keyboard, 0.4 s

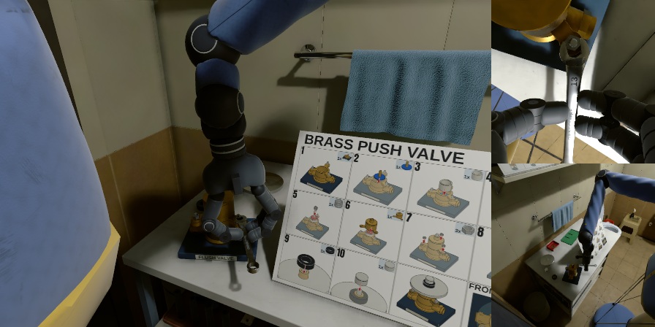R -16 389 506, 12 99 -1, 98 -12 17, 6, tips 0 -16 159, 15 13 161, -15 12 160. Camera 1276, -2 42 91, 100 4 0

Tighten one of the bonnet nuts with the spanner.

> a6 w5 e3 x6
